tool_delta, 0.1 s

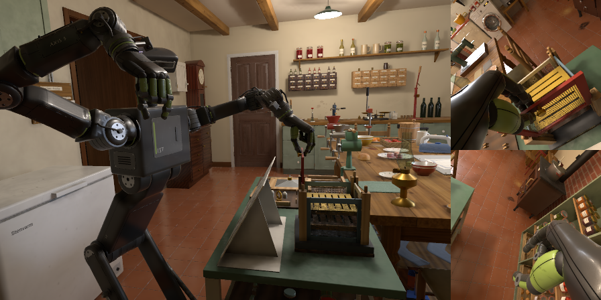R -158 27 678, 0 100 0, 87 0 -49, 22, tips 15 21 124, 15 72 125, 6 43 74, -10 40 66, -21 39 60. L 267 203 1059, 2 100 -2, -96 2 28, 2, tips 15 -37 125, 23 -54 125, 6 -53 125, -10 -43 56, -22 -41 51. Base. Camera 514, -1 17 99, 100 4 0

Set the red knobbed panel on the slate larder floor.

R500500500500500500499t500500500i500500500m500500500r500500500l500500500 L498501524500501500499t500489497i499506498m500506497r500500500l500500500 B500500500
